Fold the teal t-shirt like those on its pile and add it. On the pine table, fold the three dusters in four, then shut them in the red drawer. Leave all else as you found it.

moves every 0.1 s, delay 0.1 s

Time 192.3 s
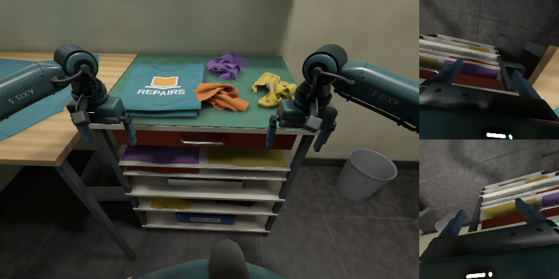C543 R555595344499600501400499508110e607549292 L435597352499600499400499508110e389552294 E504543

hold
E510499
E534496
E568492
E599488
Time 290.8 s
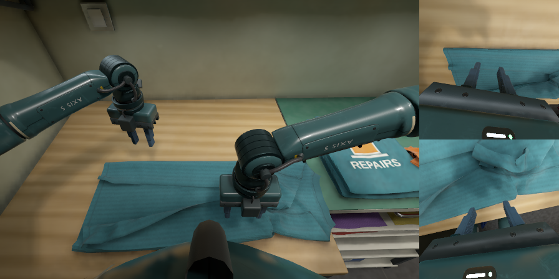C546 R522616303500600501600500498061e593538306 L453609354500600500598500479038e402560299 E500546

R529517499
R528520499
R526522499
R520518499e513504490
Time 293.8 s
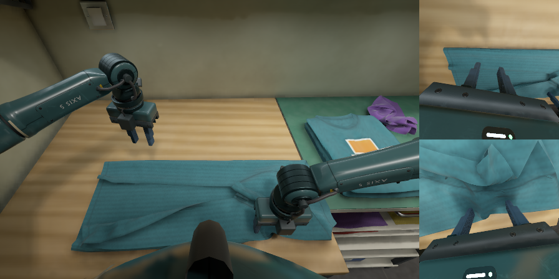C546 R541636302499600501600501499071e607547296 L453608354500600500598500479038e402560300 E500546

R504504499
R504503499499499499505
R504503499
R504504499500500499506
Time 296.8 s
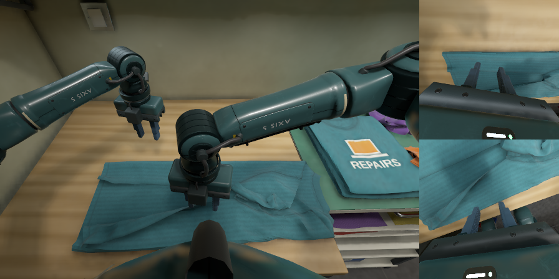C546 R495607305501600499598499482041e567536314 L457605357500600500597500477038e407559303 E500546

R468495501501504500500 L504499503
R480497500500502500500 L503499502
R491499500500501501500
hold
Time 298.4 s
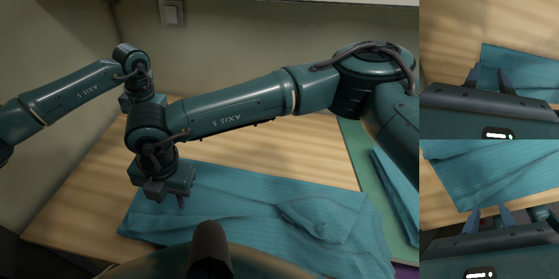C546 R480605306500600499597500475041e554536314 L460605359500600499597499475038e410558304 E500546

hold
hold
hold
R500501500 L500501500
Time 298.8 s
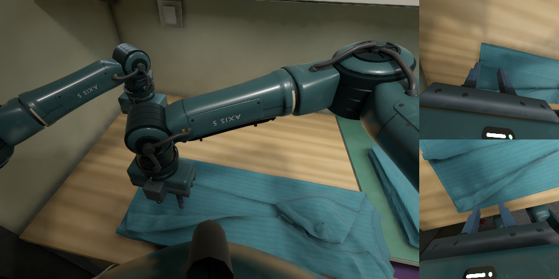C546 R480605306500600500597500475041e553536314 L460605359500600499597500475038e409558304 E500546

R500506500e500506500 L500506500e500506500
R500514500e500514500 L500514500e500514500
R500521500e500520500 L500521500e500520500
R500525500e500523500 L500525500e500523500
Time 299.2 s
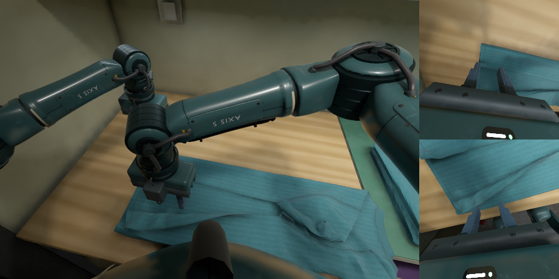C546 R480605306500600500597500475041e553535314 L460605359500600499597500475038e409557304 E500546

R500526500e500525500 L500526500e500524499
R500523500e500522500 L500523500e500521500
R500520500e500520500 L500520500e500520500
R500518500e500519500 L500518500e500520500
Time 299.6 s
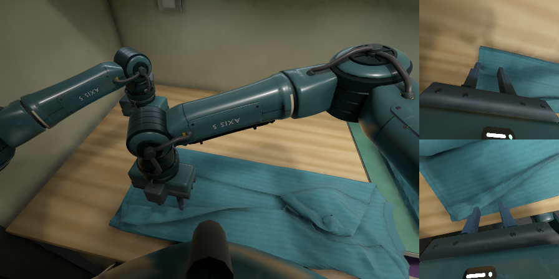C546 R480607306500600499597500475041e553536314 L460607358500600499597500475038e409558304 E500546

R500514500e501516500 L500514500e500518501
Re501509500
L500500500
hold
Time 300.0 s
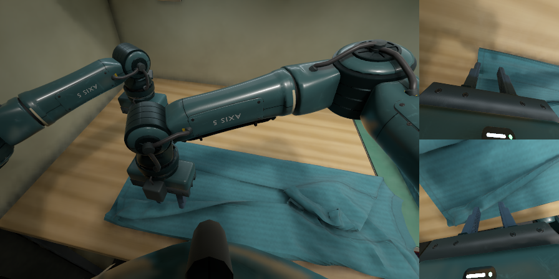C546 R480604306500600499597500475041e553536314 L460604358500600499597500475038e409558304 E500546

hold
hold
hold
L502500501 B500500501
L505500502500501500500 B500500504
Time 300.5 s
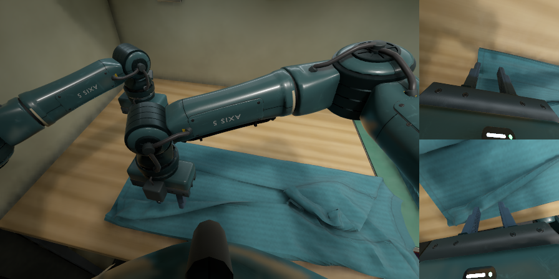C546 R480605306500600500597500475041e553536314 L460605359500600499597500475038e409558304 E500546

L507500502500502500500 B499500507
L509501503500502500500 B499500510
L512500504500502500500 B499500512
L514500505500503500500 B499500514
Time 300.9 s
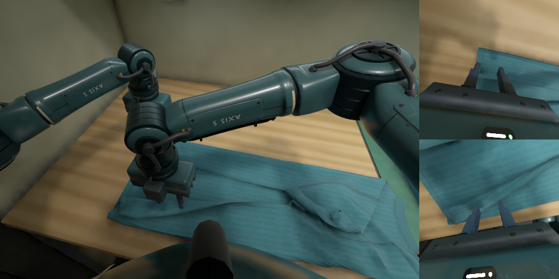C546 R480605306500600500597500475041e553536314 L463605360500600499596500473038e412558306 E500546

L517500505500504500500 B499501517
L518500505500504500500 B499501519
L519500505500504500500 B499500520
L521500505500504500500 B499500521
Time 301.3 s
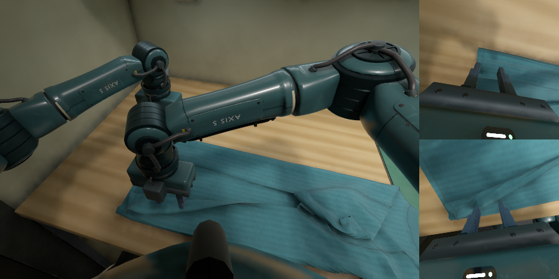C546 R480605306500600500597500475041e553536314 L470605362500600499595500468038e418557308 E500546

L523500505501504500500 B499501522
L522500505501505500500 B499501522
L522500505500505500500 B499500522
L523500504500504500500 B499500522
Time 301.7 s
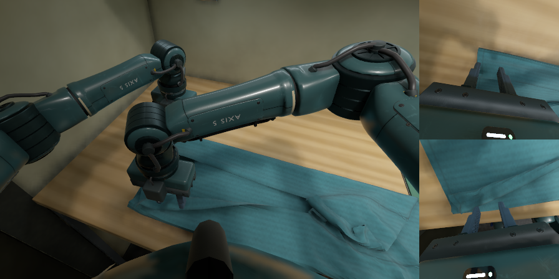C546 R480605306500600500597500475041e553536314 L479605364500600499592500461038e427556311 E500546

L521500503500504500500 B499501521
L519500503500504499500 B499501520
L518500503500504499500 B499500519
L518500502500503500500 B499500517
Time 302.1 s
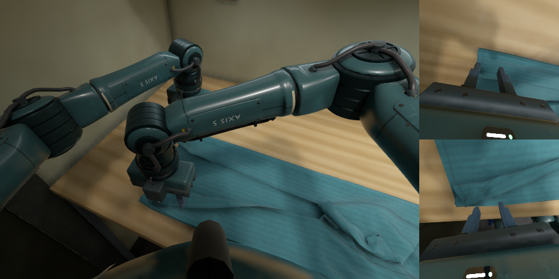C546 R480605306500600500597500475041e553536314 L489605366500600499590499456038e436555313 E500546

L516500502500503500500 B499500515
L512500501 B499501512
L510500501501502500500 B499501510
L507500501 B499500507
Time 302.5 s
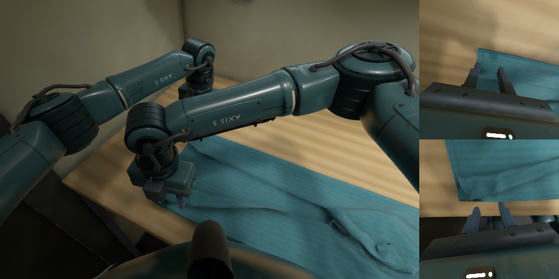C546 R480605306500600500597500475041e553536314 L495605366500600499588499452038e443554314 E500546

L505500500500501500500 B500500505
hold
hold
hold
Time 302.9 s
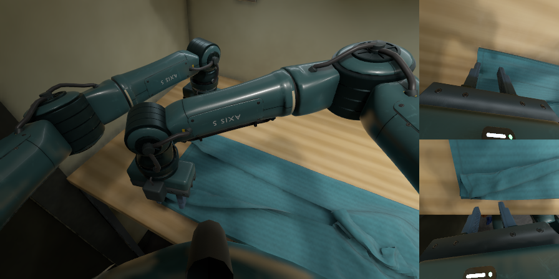C546 R480605306500600500597500475041e553536314 L498605367500600499587499450038e445554314 E500546

L500500500
hold
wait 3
Le498494501
Le497488502
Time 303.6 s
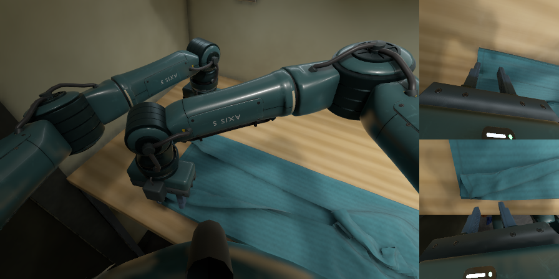C546 R480605306500600500597500475041e553536314 L498605367500600499587499450038e445554314 E500546

R499500501
R496501505500502498500 L499501501499499499500
R491502510499504496500 L498504502499499497500
R485503518498507494500 L497507503498498496500
